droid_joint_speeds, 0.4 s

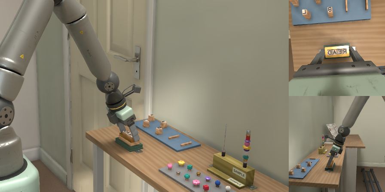R joints -27 31 -16 124 38 4 -23, 531 96 46, 40 1 -92, 0 -100 0, 80. Torso joints 494. Camera -218 -1070 622, 54 78 -30, 83 -56 3

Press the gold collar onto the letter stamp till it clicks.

[-0.12, -0.09, -0.13, 0.04, -0.03, 0.07, 0.04, 0.41, 0.001]
